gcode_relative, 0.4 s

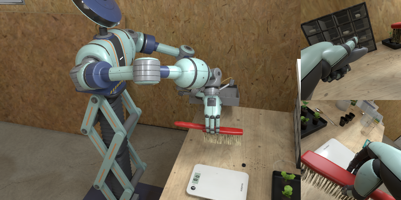R 611 -176 1063, 7 0 -100, 13 -99 1, 30, tips 14 22 124, 21 66 125, 4 67 125, -12 67 122. L 579 24 999, 45 -30 -84, -89 -9 -44, 0, tips 66 -96 78, 21 -44 78, 5 -42 73, -12 -46 70. Camera 763 -1184 1808, -34 79 -51, 93 35 -8

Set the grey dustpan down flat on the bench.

T1 G91 G1 X23.2 Y-2.3 Z-9.8 A-0.8 B-0.1 C10.2 S14.6
T2 G91 G1 X-63.3 Y43.8 Z-10.9 A0.0 B0.4 C-14.4 S0.0
T2 M100 (ring) 0.1 0.5 -1.0
